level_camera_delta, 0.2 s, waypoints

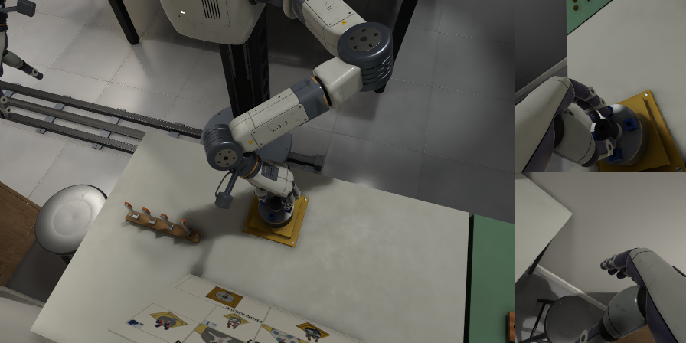R -563 543 520, 0 100 0, -32 0 -95, 96, tips 15 -12 123, 21 106 124, 4 106 125, -13 107 122, -28 104 102. L -4 744 330, -1 100 -1, -99 0 15, 27, tips 15 -25 124, 24 -67 125, 6 -68 125, -10 -40 66, -21 -39 60. Camera 834, -6 87 48, 100 7 0

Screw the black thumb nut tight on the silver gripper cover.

R500500500500500500500 L500499501501448500499t499500500i500500500m500500500r500500500l500500500
